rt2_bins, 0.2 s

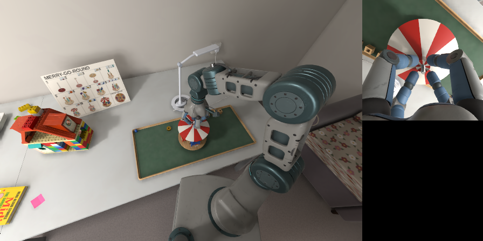R 424 162 937, -1 0 -100, -26 97 1, 29, tips 0 -23 157, 24 0 157, 0 25 157, -24 0 157. Base. Head 8 55. Camera 12 173 1526, 57 8 -82, 14 -99 0

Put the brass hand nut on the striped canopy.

0 131 139 153 128 128 144 206 128 127 128 128 128 128 128 129 128 128 128 128 128 128 128 128 128
